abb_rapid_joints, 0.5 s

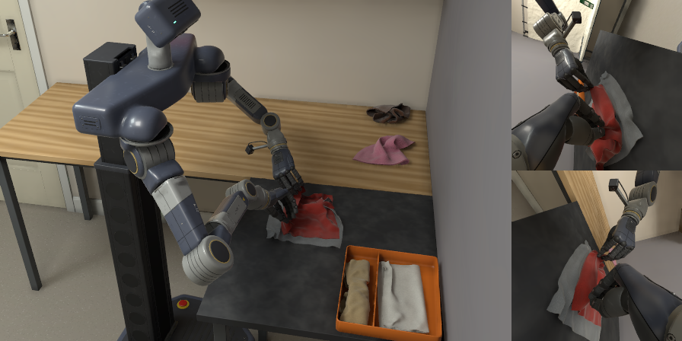R joints 33 54 -116 112 9 -40 9, 355 83 55, 52 14 -84, -4 99 14, 0, tips 13 40 124, 21 47 125, 4 50 126, -12 47 122, -28 49 109. L joints 107 73 -129 116 112 -29 -114, 341 230 53, 54 -7 -84, -9 99 -14, 0, tips 15 -38 126, 22 -52 126, 4 -52 126, -12 -47 122, -28 -49 109. Torso joints 568. Base. Camera 689 -1295 1129, -25 81 -54, 96 29 -1
T_ROB_R: MoveAbsJ [32.8,54.1,-115.7,112.1,9.4,-40.0,8.7], vmax, fine, tool0;
T_ROB_R: g_MoveTo 0.0;
T_ROB_R: Set_thumb [13.4,40.2,124.0];
T_ROB_R: Set_index [20.9,47.4,124.7];
T_ROB_R: Set_middle [4.3,49.8,125.7];
T_ROB_R: Set_ring [-12.3,47.2,121.9];
T_ROB_R: Set_little [-27.8,48.8,109.3];
T_ROB_L: MoveAbsJ [106.7,72.5,-128.8,116.2,112.0,-28.6,-113.6], vmax, fine, tool0;
T_ROB_L: g_MoveTo 0.0;
T_ROB_L: Set_thumb [15.2,-38.3,125.6];
T_ROB_L: Set_index [21.5,-51.7,126.1];
T_ROB_L: Set_middle [4.1,-51.7,125.9];
T_ROB_L: Set_ring [-12.1,-46.6,121.8];
T_ROB_L: Set_little [-27.7,-49.3,109.1];
Set_torso [568.4];
Set_base [0.0,0.0,0.0];

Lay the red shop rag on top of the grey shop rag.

T_ROB_R: MoveAbsJ [33.2,51.7,-115.3,116.6,2.6,-46.5,8.8], vmax, fine, tool0;
T_ROB_R: Set_thumb [16.1,49.5,121.0];
T_ROB_R: Set_index [20.2,42.1,122.7];
T_ROB_R: Set_middle [3.9,46.8,123.7];
T_ROB_R: Set_ring [-12.3,47.6,121.6];
T_ROB_R: Set_little [-27.7,48.8,109.3];
T_ROB_L: MoveAbsJ [106.8,80.3,-133.3,120.4,130.8,-20.1,-132.8], vmax, fine, tool0;
T_ROB_L: Set_thumb [16.0,-53.6,120.7];
T_ROB_L: Set_index [20.4,-43.1,123.2];
T_ROB_L: Set_middle [4.4,-47.7,124.0];
T_ROB_L: Set_ring [-12.1,-46.5,121.7];
T_ROB_L: Set_little [-27.6,-49.9,109.1];
Set_torso [567.4];
Set_base [0.1,0.0,0.0];
